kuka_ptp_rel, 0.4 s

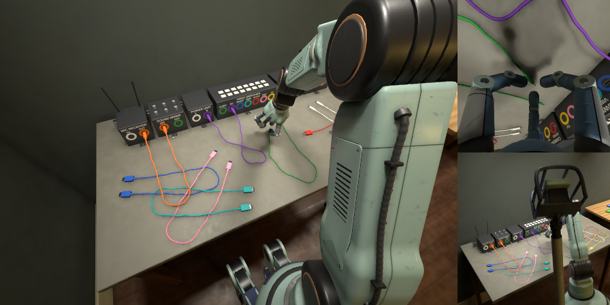R joints 23 19 104 15 35 -28, 480 -190 52, 24 -2 -97, 97 -10 24, 23, tips 0 -20 132, 17 10 132, -17 10 133. Torso joints 166. Base. Camera 48 180 589, 56 -25 -79, -41 -91 0

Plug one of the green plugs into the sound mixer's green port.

PTP_REL {A1 0.01, A2 -0.06, A3 0.10, A4 0.02, A5 -0.04, A6 -0.03}
GRIP(10.3)
SET_thumb({thumb_x 0.0, thumb_y 22.3, thumb_z -3.3})
